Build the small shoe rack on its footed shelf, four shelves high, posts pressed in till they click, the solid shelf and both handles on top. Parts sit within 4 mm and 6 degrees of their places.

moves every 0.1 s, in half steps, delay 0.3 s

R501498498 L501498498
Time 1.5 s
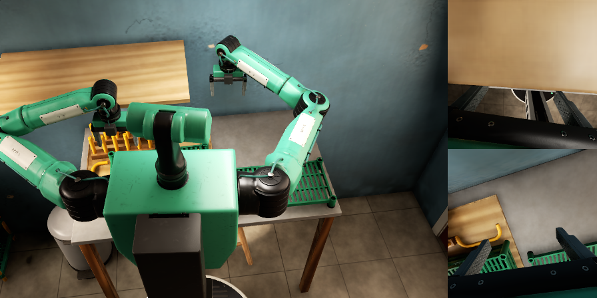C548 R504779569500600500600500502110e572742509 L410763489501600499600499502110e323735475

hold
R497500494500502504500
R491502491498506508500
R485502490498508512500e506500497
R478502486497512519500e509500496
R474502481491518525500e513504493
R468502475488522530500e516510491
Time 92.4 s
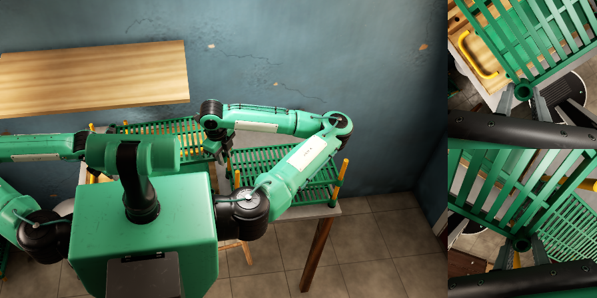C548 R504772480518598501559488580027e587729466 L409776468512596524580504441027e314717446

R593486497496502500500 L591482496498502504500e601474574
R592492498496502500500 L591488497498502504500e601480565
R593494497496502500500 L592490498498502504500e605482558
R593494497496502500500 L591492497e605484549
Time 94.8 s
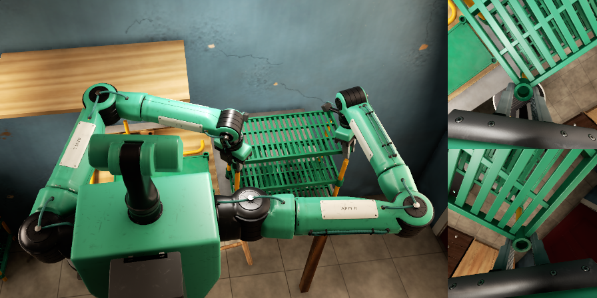C548 R602766478515598489561500579027e614728396 L507765467510599511579499439027e411707477

R501508487 L506512489
R496510491 L503516495
R493516496 L501520498
R492518498 L497522501
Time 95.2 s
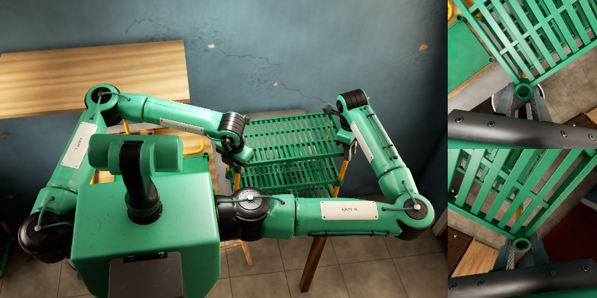C548 R603768477515598489561499579027e614728393 L509767465510599511579498439027e413709477

R494518499 L500524500
R495518497 L503524499
R495516497 L501518498
L500518500
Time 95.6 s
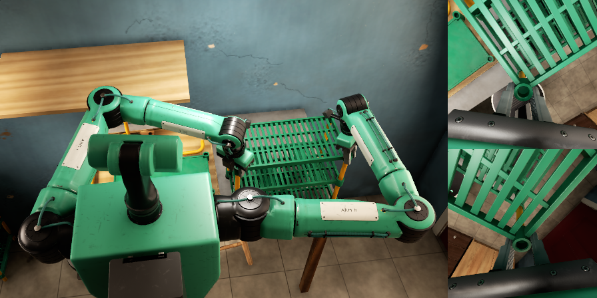C548 R603772476516598489561499579027e614727392 L509772465510599511580499439027e414711477

R494506499
hold
R496506500
R496506500498498499517 L502516501499502502517
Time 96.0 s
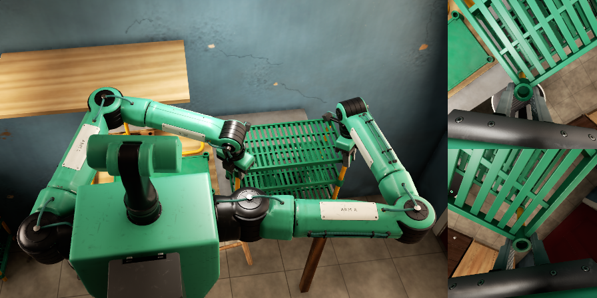C548 R603774476515598489561499579027e614727392 L509773465510599512579499439027e414711477

R496502500 L502508501
R498496499500500500500 L500500500
R496490498 L496490498
R495488493 L493490496
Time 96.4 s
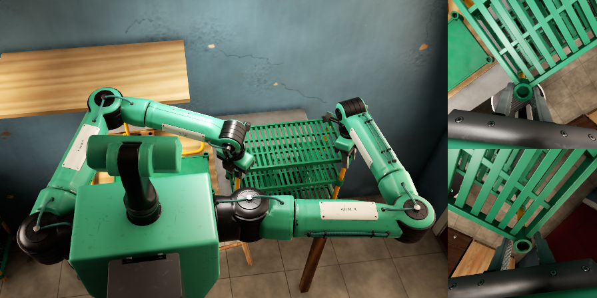C548 R603775476515598488561500579044e614727393 L510774465510599511579499439044e414712477

R504478489 L494490494
R515468485 L494490494
R518464485500502500500 L495488493
R512464486502506501500 L493486492
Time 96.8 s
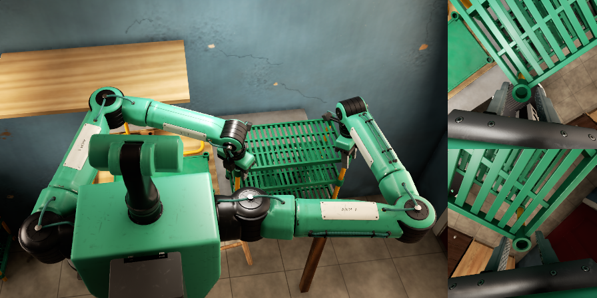C548 R604772475515598489561500579044e614727392 L509772465509599511579500439044e414711477

R501472494504514502500 L492482489
R490480501506520501500 L489480487
R480484507508526502500e502510508 L489480487
R476484510510530503500 L491480488
